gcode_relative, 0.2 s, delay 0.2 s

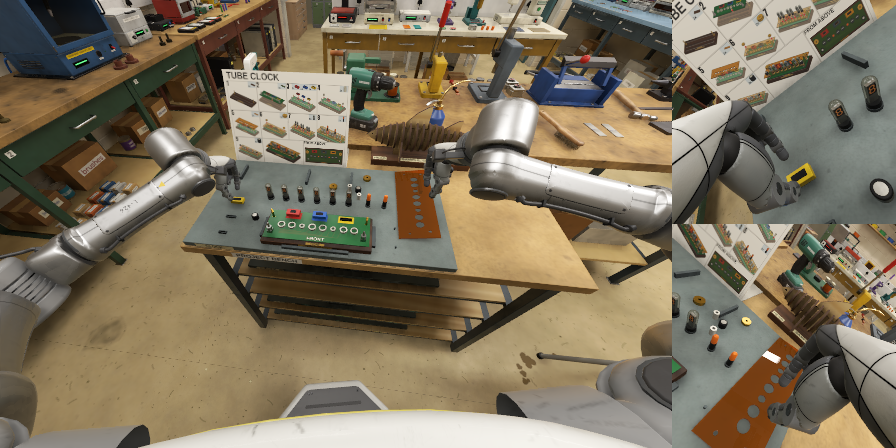R 565 -270 160, 0 0 -100, 100 -1 0, 13, tips 15 30 135, 16 71 135, 7 47 81, -11 43 72. L 689 264 68, 0 1 -100, -98 19 0, 16, tips 15 -28 134, 17 -74 135, 7 -47 80, -11 -43 71. Base. Head -4 50. Camera 132 -6 554, 64 -5 -77, -7 -100 0

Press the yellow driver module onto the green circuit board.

T2 G91 G1 X-0.1 Y-0.4 Z-5.0 A-0.5 B0.3 C0.0 S16.5
